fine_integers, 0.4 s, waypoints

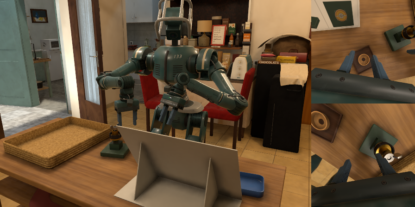R 499 -36 142, 1 -1 -100, 85 -53 2, 66. L 475 159 182, 46 -18 -87, -36 -93 1, 44. Base. Camera 1475 671 598, -84 -47 -28, -48 87 -2
49869,-3645,14167,27351,15076,76,6553,47514,15925,18170,28932,-5333,7721,4371,0,0,0

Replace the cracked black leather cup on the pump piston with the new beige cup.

50518,-7611,14162,27390,15071,19,6550,47500,15943,18177,28940,-5331,7717,4370,-13,7,-1
